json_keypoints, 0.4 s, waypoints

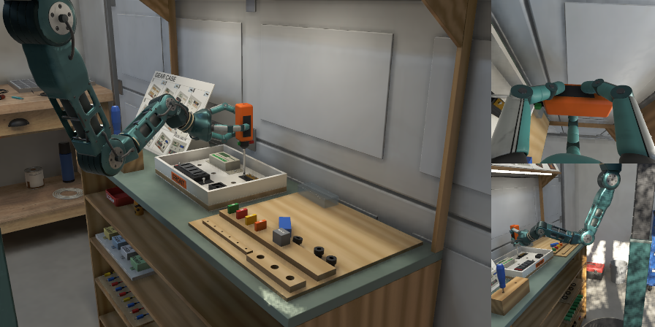R 636 145 1026, 94 -33 -3, -13 -45 88, 43, tips 0 -24 149, 21 12 149, -36 21 152. Base. Camera -148 -1057 1389, 52 79 -32, 83 -56 -1
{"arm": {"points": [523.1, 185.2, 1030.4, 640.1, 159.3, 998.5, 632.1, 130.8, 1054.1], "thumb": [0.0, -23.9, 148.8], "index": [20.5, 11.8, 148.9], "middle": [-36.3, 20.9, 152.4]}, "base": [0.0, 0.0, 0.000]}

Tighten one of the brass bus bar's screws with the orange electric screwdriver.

{"arm": {"points": [522.3, 186.3, 1021.9, 637.8, 156.9, 994.3, 632.3, 134.9, 1036.8], "thumb": [0.0, -21.4, 147.9], "index": [13.0, 7.4, 145.4], "middle": [-12.7, 7.4, 144.9]}}
